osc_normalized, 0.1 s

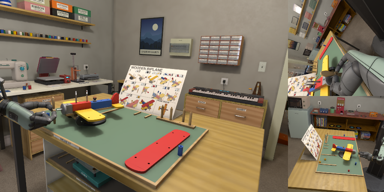R 398 -224 87, 30 -95 -4, -84 -25 -48, 3, tips 22 39 128, 24 70 130, 8 53 76, -13 52 67. Base. Camera -401 -254 332, 89 -41 -22, -41 -91 5

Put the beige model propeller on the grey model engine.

[0.004, -0.008, 0.006, 0.000, 0.001, -0.027, 1.00, 0.000, 0.000, 0.000, 0.000, 0.000, 0.000, 0.000, 0.000, 0.000, 0.000, 0.000, 0.000, 0.000, 0.000, 0.000]
